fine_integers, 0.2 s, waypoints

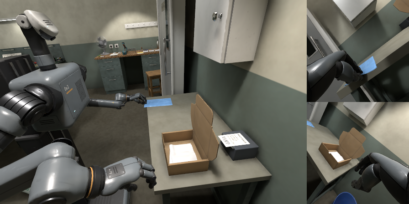R 419 -399 189, 32 13 -94, 87 36 34, 28, tips 16 25 124, 26 69 125, 6 69 124, -15 70 121. L 442 426 12, 71 0 -71, -71 1 -71, 0, tips 16 -37 125, 24 -50 125, 6 -51 126, -13 -40 67. Base. Camera 469 -660 589, 4 88 -47, 99 -9 -8
41876,-39860,18937,16225,24253,4325,2802,1643,2468,12369,2553,6910,12464,560,6931,12414,-1459,6951,12117,44244,42640,1178,-17538,17635,-7243,0,1647,-3692,12516,2375,-5026,12474,560,-5089,12554,-1309,-4012,6701,0,0,0

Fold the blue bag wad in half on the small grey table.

41918,-39824,18957,16227,24255,4319,2836,1645,2443,12374,2520,6928,12466,560,6944,12420,-1497,6970,12123,44267,42660,996,-17570,17646,-7232,0,1747,-5192,12016,2275,-4327,12174,560,-4389,12154,-1309,-4012,6401,1,1,1
